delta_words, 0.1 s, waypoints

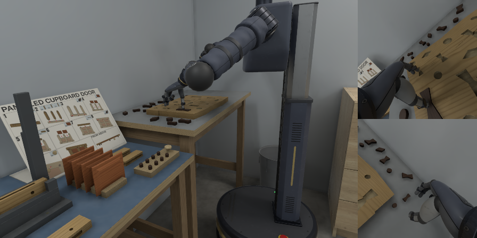R 106 160 1599, 0 100 0, -95 0 30, 50, tips 15 14 124, 23 80 125, 6 79 125, -10 40 66, -21 39 60. L -36 241 1131, -9 99 6, 83 11 -54, 87, tips 15 5 124, 24 -97 126, 6 -97 126, -10 -40 66, -22 -39 60. Base. Camera 1133, -1 27 96, 100 5 0

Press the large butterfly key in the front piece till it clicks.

R left 1 away 1 ccw 1 open 1t500500500i500500500m500500500r500500501l499500499 L down 9 near 1 tipaway 0 close 1t500500500i500500500m500500500l500500500 B500500500
